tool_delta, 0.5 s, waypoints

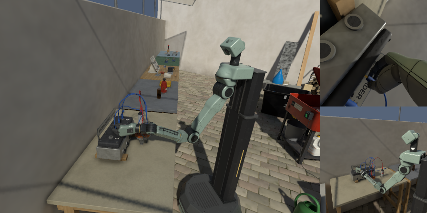R -282 678 1153, -74 3 68, -68 3 -74, 10, tips 19 40 149, 31 69 150, 8 69 150, -14 51 67. Base. Camera 870, 2 40 91, 100 -4 0

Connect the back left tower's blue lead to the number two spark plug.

R504500500500499500490t502523492i498490497m499489494r500500500 B500500500
